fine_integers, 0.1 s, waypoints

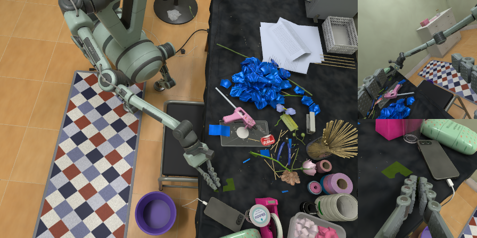R 959 -197 739, 86 -3 -51, -3 -100 1, 6. L 422 294 1005, 22 -97 -7, -93 -19 -32, 116. Camera 940 -424 1703, -26 28 -93, 63 77 5
95855,-19731,73942,27136,-428,15390,599,42207,29435,100548,12793,-14177,15537,11598

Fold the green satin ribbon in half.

95824,-19666,73530,27124,-398,15302,731,42271,29430,100516,12799,-14170,15529,11600
